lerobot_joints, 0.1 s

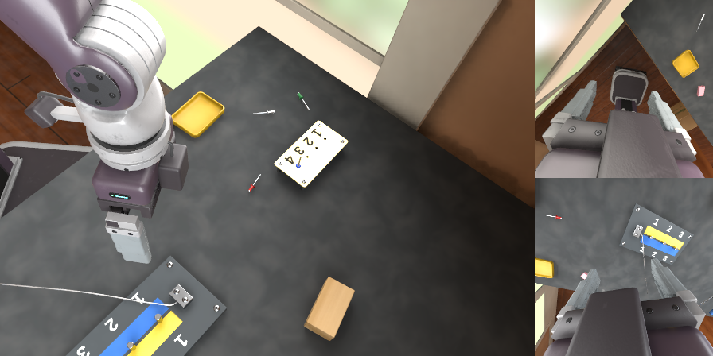R joints 15 31 29 80 -9 40 -3, 480 -326 945, -2 -10 -99, -9 -99 10, 94. L joints -9 26 17 98 0 39 9, 456 127 991, 0 0 -100, 0 -100 0, 94. Torso joints 745. Camera 587 -531 1405, 5 49 -87, 100 4 8
{"right_j1.pos": 15.0, "right_j2.pos": 30.8, "right_j3.pos": 29.2, "right_j4.pos": 80.0, "right_j5.pos": -9.3, "right_j6.pos": 39.7, "right_j7.pos": -2.8, "right_grip.pos": 100, "left_j1.pos": -8.8, "left_j2.pos": 25.8, "left_j3.pos": 17.0, "left_j4.pos": 98.2, "left_j5.pos": -0.1, "left_j6.pos": 39.0, "left_j7.pos": 8.9, "left_grip.pos": 100, "t1.pos": 744.5}

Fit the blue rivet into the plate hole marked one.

{"right_j1.pos": 5.8, "right_j2.pos": 32.9, "right_j3.pos": 30.4, "right_j4.pos": 76.5, "right_j5.pos": -21.7, "right_j6.pos": 39.8, "right_j7.pos": 22.8, "right_grip.pos": 86, "left_j1.pos": -8.8, "left_j2.pos": 25.7, "left_j3.pos": 17.0, "left_j4.pos": 98.3, "left_j5.pos": -0.1, "left_j6.pos": 39.0, "left_j7.pos": 8.8, "left_grip.pos": 100, "t1.pos": 744.5}
